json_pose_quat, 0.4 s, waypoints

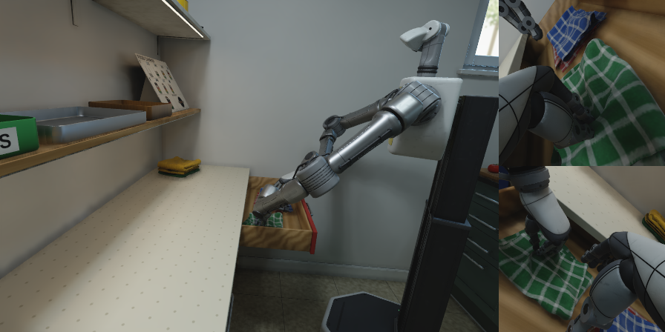R 540 24 812, 5 3 -100, 89 45 6, 104, tips 9 -10 133, 25 113 135, 7 113 135, -11 113 132. L 598 157 705, 20 2 -98, -37 93 -5, 0, tips 16 -38 135, 26 -53 135, 7 -55 136, -11 -52 132. Base. Camera 141 1264 1313, 43 -87 -26, -89 -46 7
{"right": {"position": [0.540, 0.024, 0.812], "rotation": [0.014, 0.523, 0.852, 0.024], "gripper": 0.104, "thumb": [0.009, -0.010, 0.133], "index": [0.025, 0.113, 0.135], "middle": [0.007, 0.113, 0.135], "ring": [-0.011, 0.113, 0.132]}, "left": {"position": [0.598, 0.157, 0.705], "rotation": [0.099, -0.188, 0.977, -0.009], "gripper": 0.000, "thumb": [0.016, -0.038, 0.135], "index": [0.026, -0.053, 0.135], "middle": [0.007, -0.055, 0.136], "ring": [-0.011, -0.052, 0.132]}, "base": [0.000, 0.000, 0.000]}

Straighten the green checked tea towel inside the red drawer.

{"right": {"ring": [-0.011, 0.112, 0.132]}, "left": {"position": [0.605, 0.161, 0.709], "thumb": [0.018, -0.054, 0.130], "index": [0.023, -0.045, 0.133], "middle": [0.006, -0.049, 0.133], "ring": [-0.011, -0.051, 0.132]}}
